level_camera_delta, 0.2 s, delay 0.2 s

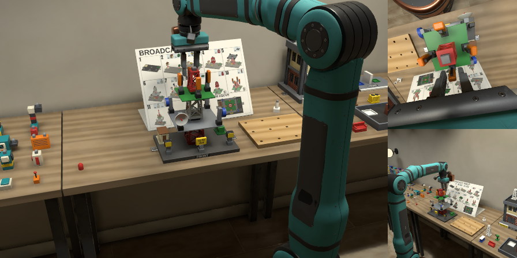R -14 459 1234, 0 100 0, -96 0 -29, 28. Camera 707, 0 48 88, 100 0 0

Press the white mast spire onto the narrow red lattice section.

R514450509
